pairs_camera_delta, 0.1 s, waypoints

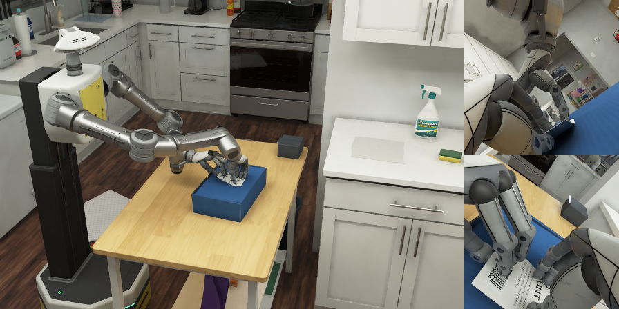R 19 103 2328, 1 88 48, 40 -44 80, 31, tips 15 27 134, 25 74 136, 6 75 135, -12 75 132. L -43 84 2345, 69 72 9, -64 55 54, 1, tips 17 -43 134, 24 -59 134, 6 -60 135, -12 -55 131. Base. Camera 1245, 0 -89 -45

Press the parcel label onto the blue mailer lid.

R: position x=+0 y=+7 z=+3 rotation rx=+0.3 ry=+0.4 rz=-0.1 grip=+1 thumb thumb_x=+0 thumb_y=+0 thumb_z=+0 index index_x=+0 index_y=+0 index_z=+0 middle middle_x=+0 middle_y=+0 middle_z=+1 ring ring_x=+0 ring_y=+0 ring_z=+0 | L: position x=-3 y=-3 z=+0 rotation rx=+0.1 ry=+0.0 rz=+0.0 grip=+19 thumb thumb_x=-2 thumb_y=+13 thumb_z=+0 index index_x=+0 index_y=-7 index_z=+0 middle middle_x=+0 middle_y=-7 middle_z=+0 ring ring_x=+0 ring_y=-12 ring_z=+0 | base forward=+0 left=+0 turn_left=+0.0
